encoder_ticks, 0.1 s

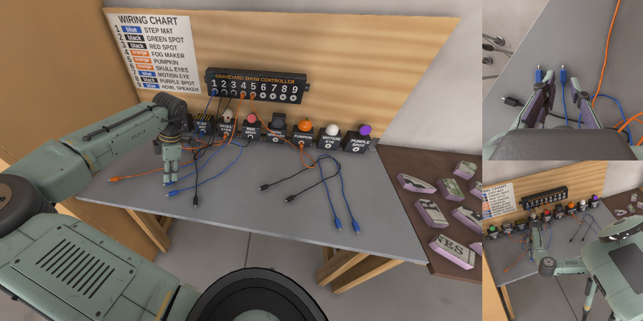R joints -86 104 94 101 -94 -97 -143, 601 342 53, -17 21 -96, 78 62 0, 26. Torso joints 616. Base. Head 11 46. Camera 236 16 548, 69 13 -71, 19 -98 0
1072,3232,3112,3200,980,949,423,26,616,0,0,2048,2174,2566

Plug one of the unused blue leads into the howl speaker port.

1076,3221,3136,3205,997,969,412,26,617,0,0,2048,2173,2566
